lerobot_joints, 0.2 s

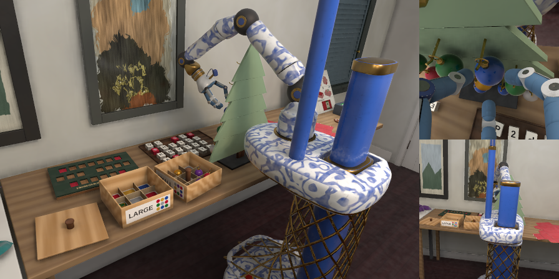R joints -15 45 6 85 -9 98 -44, 401 82 282, -66 -35 -67, 16 80 -57, 42, tips 0 -29 147, 25 15 147, -25 14 146. Torso joints 595. Base. Camera -538 944 707, 69 -59 -43, -63 -78 6
{"j1.pos": -14.7, "j2.pos": 44.6, "j3.pos": 5.5, "j4.pos": 85.5, "j5.pos": -9.4, "j6.pos": 98.0, "j7.pos": -44.1, "grip.pos": 30, "thumb_x.pos": 0.0, "thumb_y.pos": -29.2, "thumb_z.pos": 147.0, "index_x.pos": 25.0, "index_y.pos": 14.9, "index_z.pos": 146.7, "middle_x.pos": -25.5, "middle_y.pos": 14.2, "middle_z.pos": 146.4, "t1.pos": 595.3, "forward.pos": 0.0, "left.pos": 0.0, "turn_left.pos": 0.0}

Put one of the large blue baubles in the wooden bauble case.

{"j1.pos": -14.4, "j2.pos": 44.2, "j3.pos": 5.5, "j4.pos": 88.1, "j5.pos": -9.6, "j6.pos": 95.8, "j7.pos": -43.9, "grip.pos": 38, "thumb_x.pos": 0.0, "thumb_y.pos": -36.2, "thumb_z.pos": 147.0, "index_x.pos": 31.0, "index_y.pos": 17.9, "index_z.pos": 146.7, "middle_x.pos": -31.5, "middle_y.pos": 18.2, "middle_z.pos": 146.4, "t1.pos": 595.3, "forward.pos": 0.0, "left.pos": 0.1, "turn_left.pos": 0.0}
